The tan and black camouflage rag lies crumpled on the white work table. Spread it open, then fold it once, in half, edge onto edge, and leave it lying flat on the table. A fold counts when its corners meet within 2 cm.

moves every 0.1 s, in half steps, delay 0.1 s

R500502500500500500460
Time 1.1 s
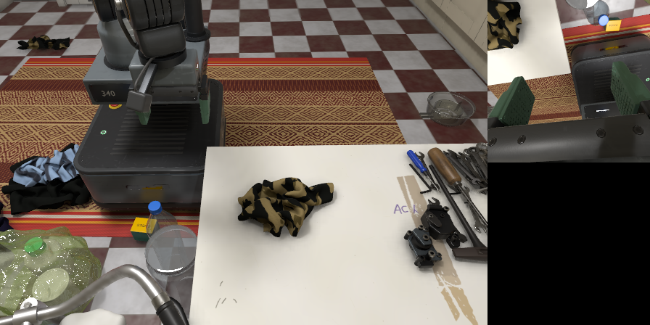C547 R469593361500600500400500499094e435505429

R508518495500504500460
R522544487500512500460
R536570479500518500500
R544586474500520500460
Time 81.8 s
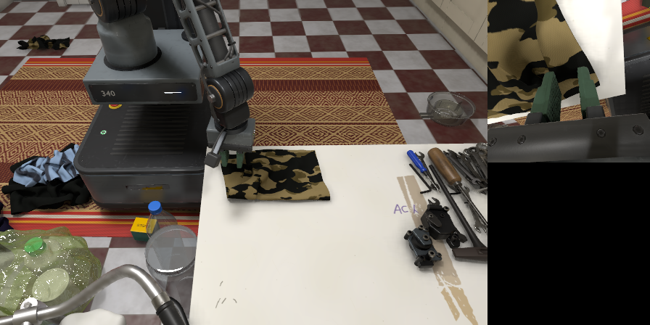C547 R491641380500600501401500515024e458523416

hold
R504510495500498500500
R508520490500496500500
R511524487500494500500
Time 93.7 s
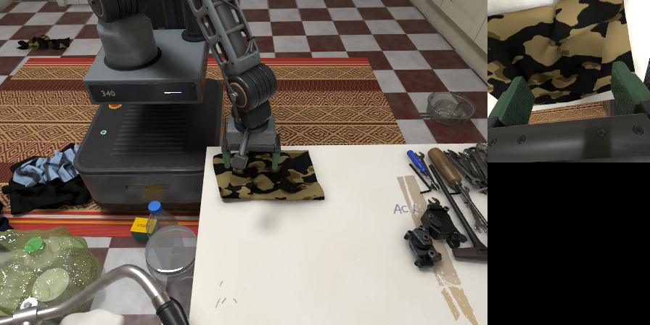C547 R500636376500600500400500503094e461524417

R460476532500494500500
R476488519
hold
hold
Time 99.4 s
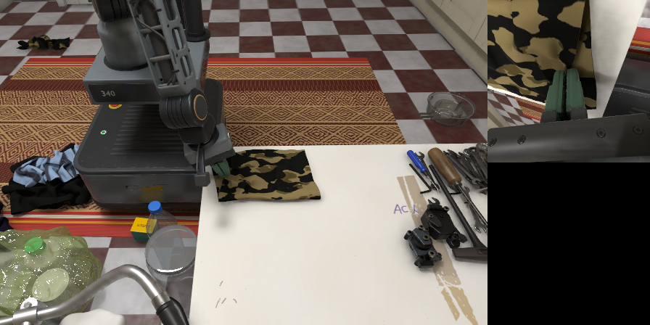C547 R486645376533594506407533482002e449524409

hold
hold
R495502502500490500500
R489502502500482500500
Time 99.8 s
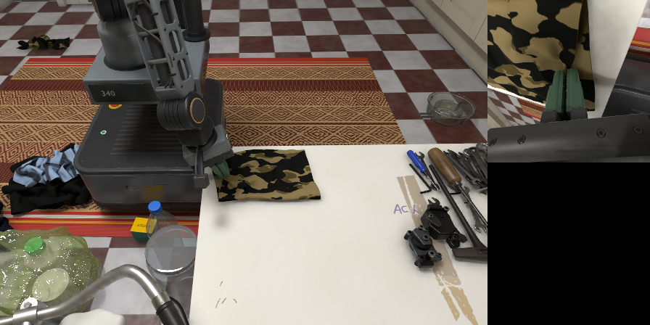C547 R485645376533594507408534481002e449524408

R489502502500486500500
hold
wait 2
R500504500500500500522
hold
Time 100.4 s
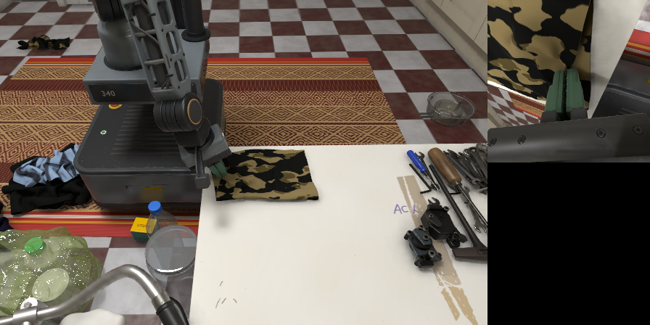C547 R484645376533594510410534474002e448524407

hold
hold
hold
hold
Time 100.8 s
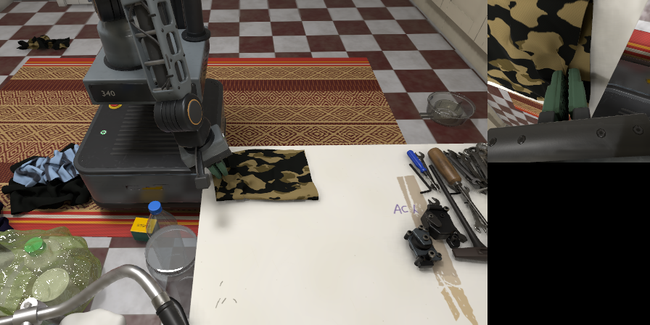C547 R484645376533594510410534474010e448524407

hold
hold
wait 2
R493478497496506509500
R484454498495510519500
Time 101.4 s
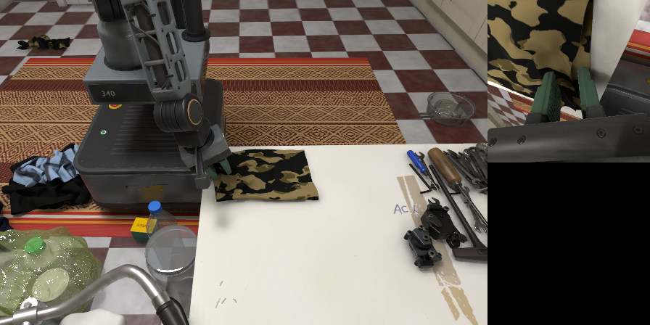C547 R484645376533594510410534474024e448524407

R485440507495518530500
R489444517495524537500
R497452526494526538500
R502466529496522533500
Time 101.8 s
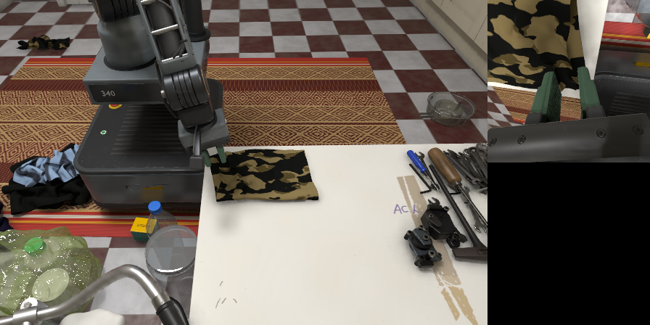C547 R481634378515599503403516484024e447516417

R504482518497514520500
hold
R499502502
hold
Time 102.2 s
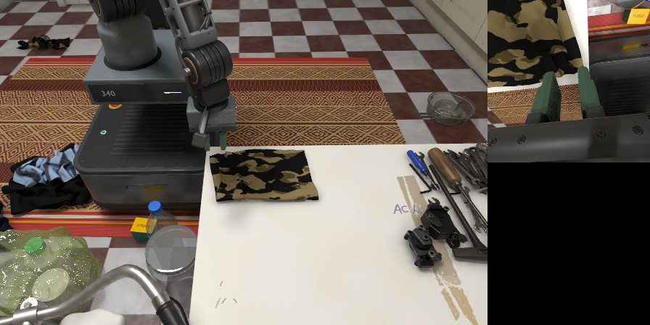C547 R482629381500600500400500494024e449513423

R501504503500500500526
R514514507500502500500
R530524518501506503500
R535532520501506503500
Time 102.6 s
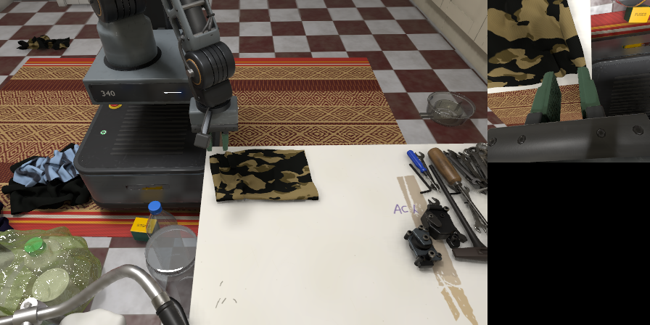C547 R483630383500600500400500495024e450513423

R533536519499504502500
R527540514500504500500
R518544509
R509548505500502500500
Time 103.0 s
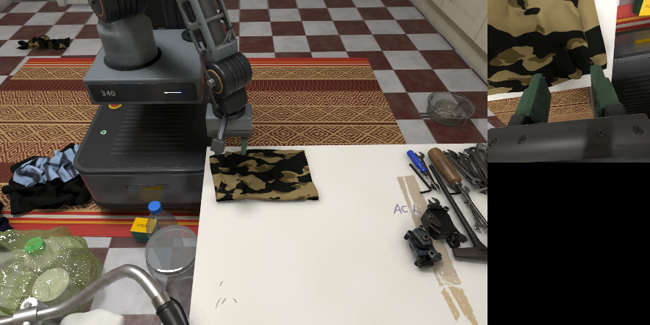C547 R490638386498600500400498499050e457518421

R503546503
R502540501
R500532500
R500520500
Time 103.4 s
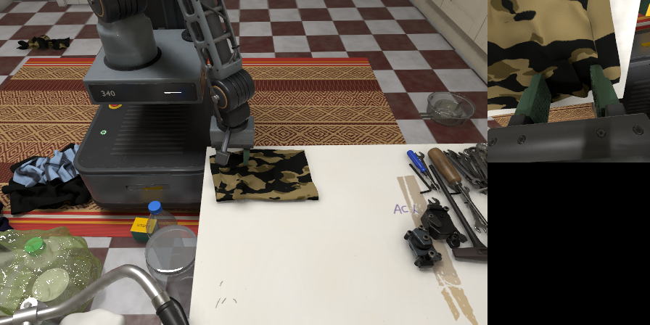C547 R491647387498600500400498500050e461524418

hold
hold
R494508500500500500518
R489508500500502500500
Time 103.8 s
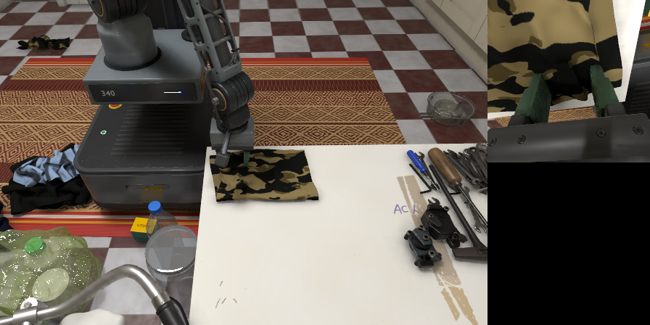C547 R491647387499600500400499500050e462525417

R487508501
R487508501499502502500
hold
hold
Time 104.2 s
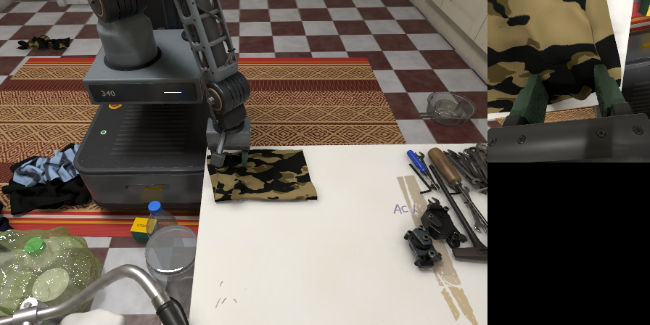C547 R489647387499600500400499501062e461524417

hold
R499506502
R499492502
R500476500500500500500
R496454494
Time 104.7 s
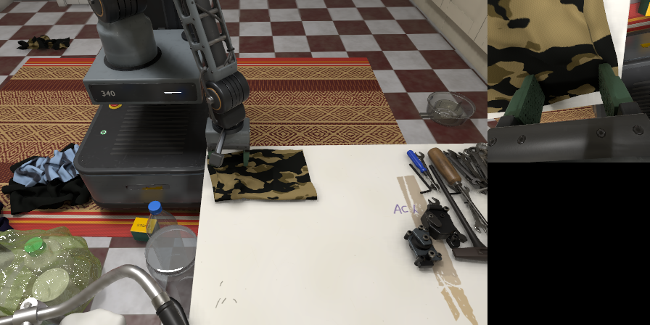C547 R488647387499600500400499501068e460523417

R490442486501500498500
R480442467
R471452453500498500500
R471462451
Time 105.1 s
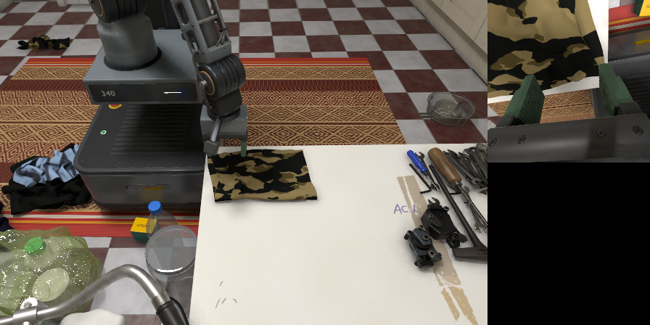C547 R486635384500600500400500501068e454517420

R476472461500498500500
R487486478
R495496492
hold
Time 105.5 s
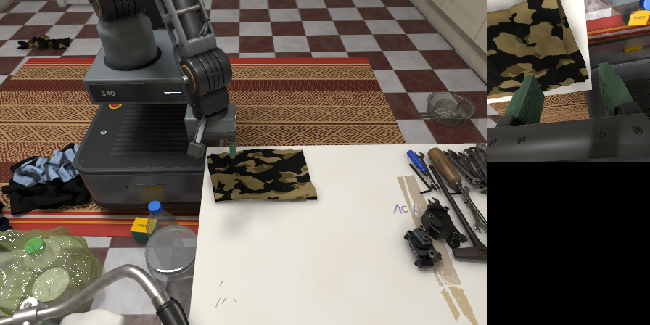C547 R481629375500600500400500500068e449515420

hold
R524510488500500500526
R550516474
R570524462
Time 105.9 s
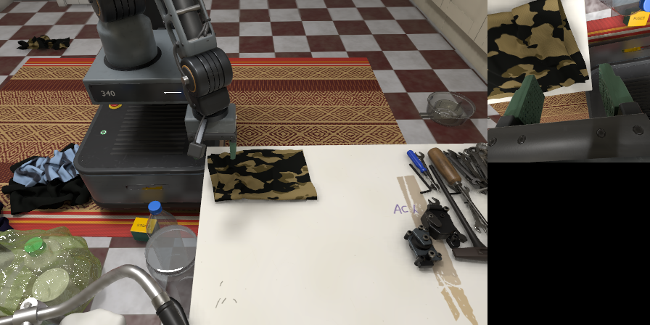C547 R483629374500600500400500500068e450516419

R578526457
R583532456
R577536458
R556550470499500497500
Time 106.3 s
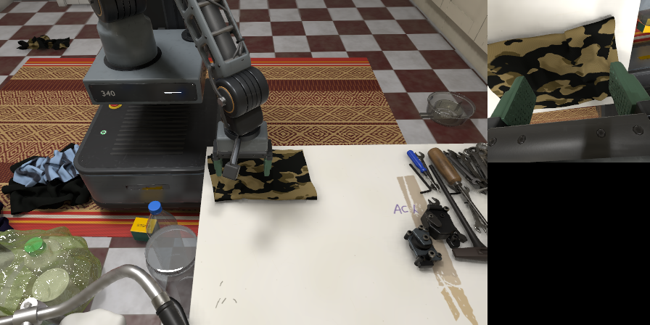C547 R499634366500600500400500500094e459527413

R532560482
R514556492
R505540498
R500522500
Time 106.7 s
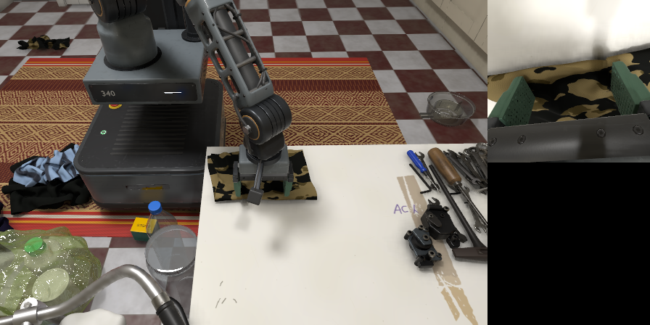C547 R508645361500600500400500500094e466539408

hold
R500506500
hold
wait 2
R500480500
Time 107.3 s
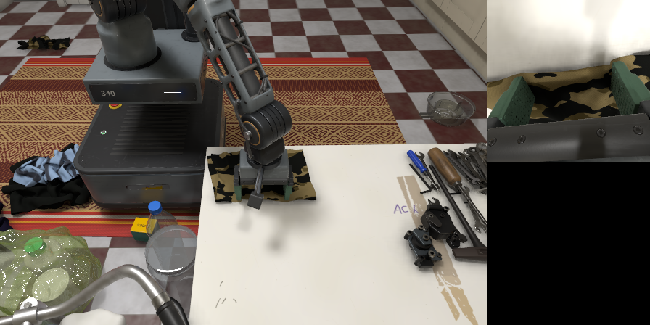C547 R508647361500600500400500500094e466540407

R497454501
R489426500500500500500
R478414502
R461408502
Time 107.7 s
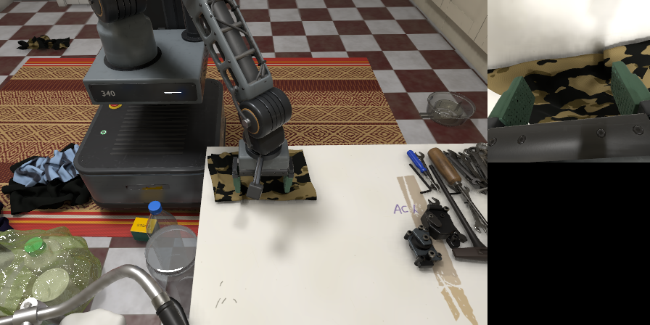C547 R507638361500600500400500500094e464534410

R445416503
R437420504
R434422505
R432424505
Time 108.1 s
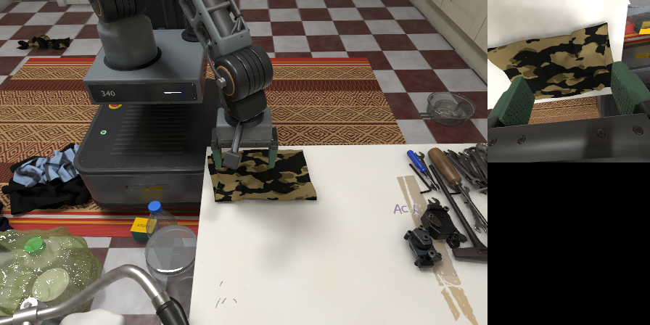C547 R497619362501600500400501500094e454520416

R435424503
R444436502
R456450503
R476474502
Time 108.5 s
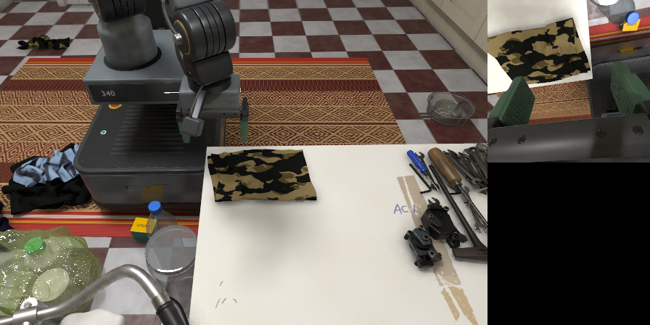C547 R484604363501600499400501500094e443510423

R491492501
hold
hold
hold
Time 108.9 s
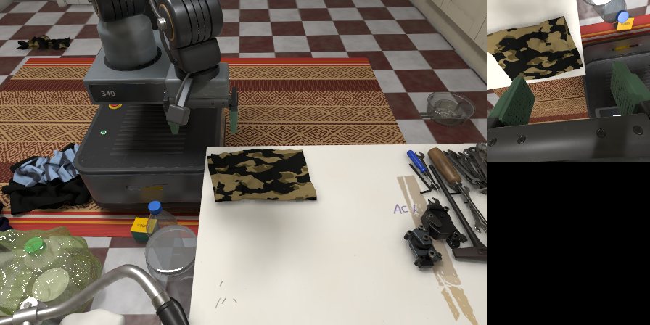C547 R480600363500600500400500500094e441508425

hold
hold
hold
hold
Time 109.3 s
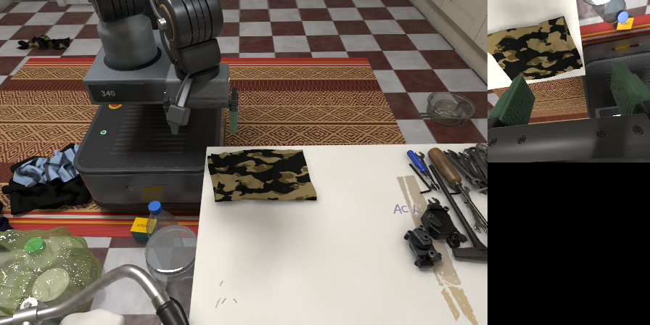C547 R480600363500600500400500500094e441508425

hold
hold
hold
hold
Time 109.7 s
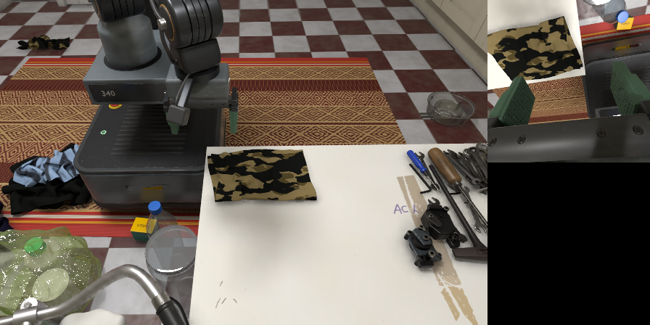C547 R480600363500600500400500500094e441508425

done
